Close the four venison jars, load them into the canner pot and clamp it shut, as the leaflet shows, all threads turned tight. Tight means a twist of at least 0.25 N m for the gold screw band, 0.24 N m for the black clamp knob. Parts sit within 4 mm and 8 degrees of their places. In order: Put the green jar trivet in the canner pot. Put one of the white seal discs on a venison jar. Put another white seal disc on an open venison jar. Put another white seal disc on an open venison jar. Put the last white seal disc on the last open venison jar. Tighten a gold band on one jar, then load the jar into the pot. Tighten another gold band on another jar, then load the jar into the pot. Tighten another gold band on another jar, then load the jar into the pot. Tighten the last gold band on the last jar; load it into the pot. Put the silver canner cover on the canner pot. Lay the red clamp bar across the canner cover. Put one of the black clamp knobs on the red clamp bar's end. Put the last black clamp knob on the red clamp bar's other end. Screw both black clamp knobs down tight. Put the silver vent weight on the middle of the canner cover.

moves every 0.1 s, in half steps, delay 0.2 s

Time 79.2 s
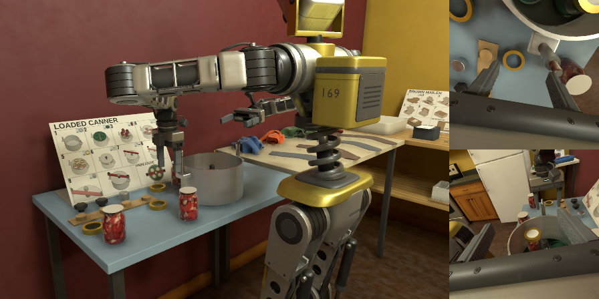C514 R509552557441512420420500560100e612528594 L453587519500600500583500444074e444512450

L475566492500444500500e504526499
L489564496500466500500
L496552499502484500500
L500532500502494500500
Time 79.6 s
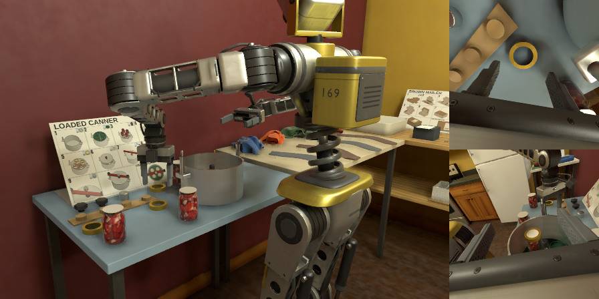C514 R509552557441512420420500560100e612528594 L446601517500600499599500485074e445518450

L502516500
hold
hold
L500508500
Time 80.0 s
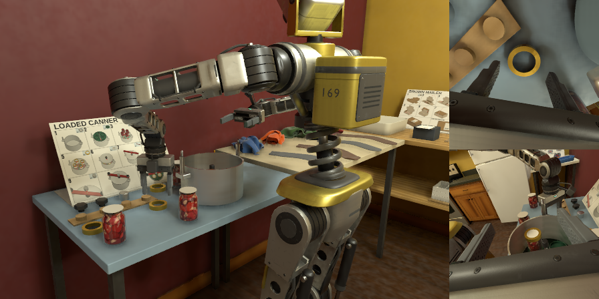C514 R509552557441512420420500560100e612528594 L446605517500600500599500487074e446520451

L500518500
L500538502
L500552502
L500544500
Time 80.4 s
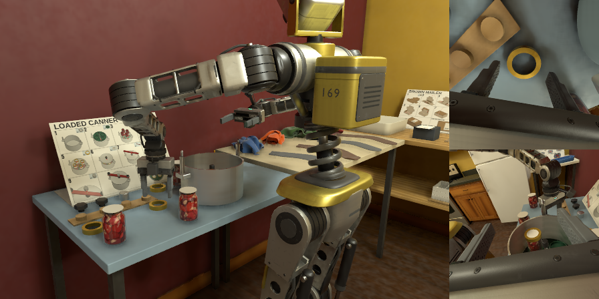C514 R509552557441512420420500560100e612528594 L446610517500600500599500487074e446523452

L500526500
L500510500
hold
hold
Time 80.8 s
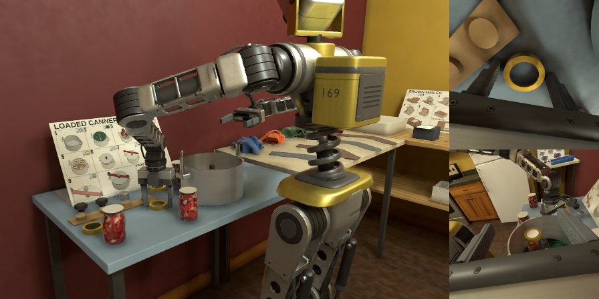C514 R509552557441512420420500560100e612528594 L446617517500600500599500487074e447526454

L500500500500500502460
L500500500500500500460
L500500500500500500460
L500500500500500500490
L500500500500500500490
